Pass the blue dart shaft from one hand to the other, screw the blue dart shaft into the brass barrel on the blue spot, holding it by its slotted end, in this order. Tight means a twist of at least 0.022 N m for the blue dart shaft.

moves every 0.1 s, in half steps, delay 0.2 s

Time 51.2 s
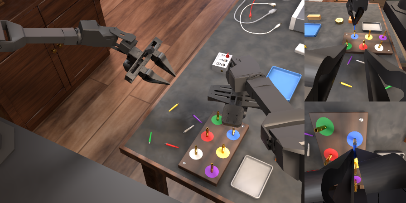C549 R534688391497600499589502454003 L492671412573553457436529428028

R507484507500640498500
R509484508500640498500
R509484508500642498500
R507484507500642500500
R507484505500640500500
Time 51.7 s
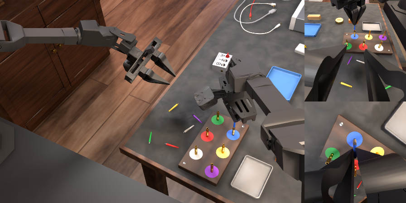C549 R534688392497600499509500400003 L492671412573553457436529428028

R507484505498640500500
R507484505498642500500
R507484505498642500500
R505484505498642500500
R505484505500642500500
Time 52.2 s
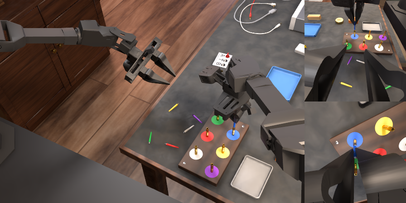C549 R534688392497600500414497448003 L492671412573553457436529428028

R505484505500642500500
R505484505500640502500
R505484505500640502500
R505484505500640502500
R505484505500642502500
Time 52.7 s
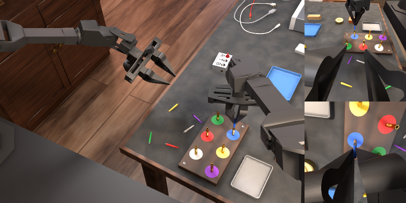C549 R534688392497600500407498536003 L492671412573553457436529428028

R505484505500642500500
R505484505500642500500
R505484505500642500500
R503484505500642500500
R503484505500642500500
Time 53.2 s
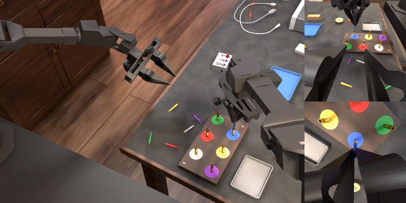C549 R534688392497600500481500598003 L492671412573553457436529428028

R503484505500642502500
R503484505500640502500
R503484505502616500500
R503484505502574500500
R503484505504536501514
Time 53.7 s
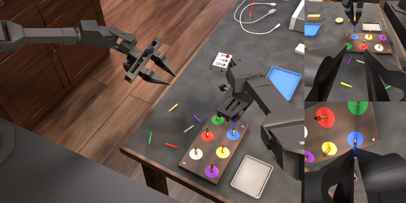C549 R534688392497600499574503568003 L492671412573553457436529428028

hold
hold
hold
hold
hold
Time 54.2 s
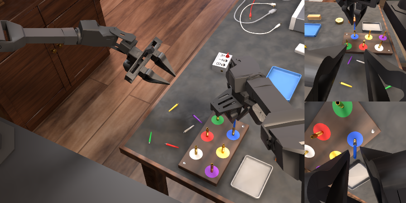C549 R534688391497600499591503541017 L492671412573553457436529428028

R503468505504502501517
R504452503
R505424495
R504396489
R506380477
R505382470
R505404470
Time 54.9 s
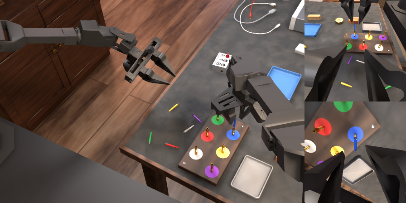C549 R534684389498600496591504541034 L492671412573553457436529428028

R507430473
R505452481
hold
hold
hold
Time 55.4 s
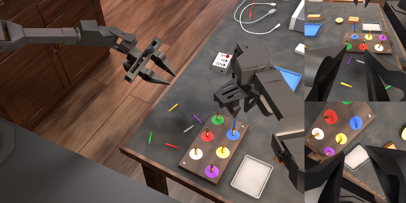C549 R535671384497600498591503541034 L492671412573553457436529428028

hold
hold
hold
hold
hold
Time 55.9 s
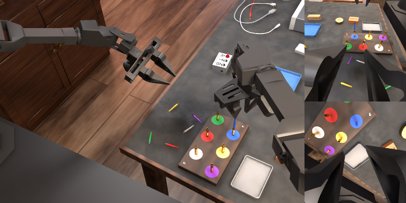C549 R535671383497600498591503541034 L492671412573553457436529428028

hold
hold
hold
hold
hold
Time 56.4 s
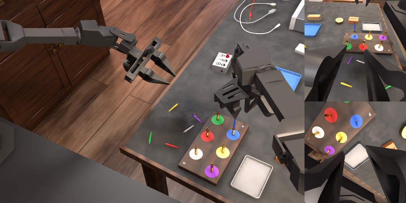C549 R535671383497600498591503541034 L492671412573553457436529428028

done
